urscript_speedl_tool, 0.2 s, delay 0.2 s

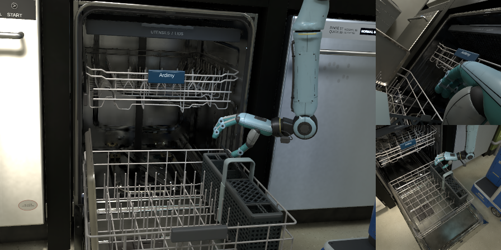R 163 453 1324, -62 77 18, -74 -64 21, 70, tips 17 12 148, 25 99 149, 5 99 149, -15 100 145, -33 103 130. Camera 725, 2 29 96, 100 -8 0

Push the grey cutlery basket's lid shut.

speedl(in_tool([0.015, -0.022, 0.068, 0.00, 0.00, 0.00]), a=5)
rq_move(100)
set_thumb([0.000, 0.000, 0.000])
set_index([0.000, 0.000, 0.000])
set_middle([0.000, 0.000, 0.000])
set_ring([0.000, 0.000, 0.000])
set_little([0.000, 0.000, 0.000])
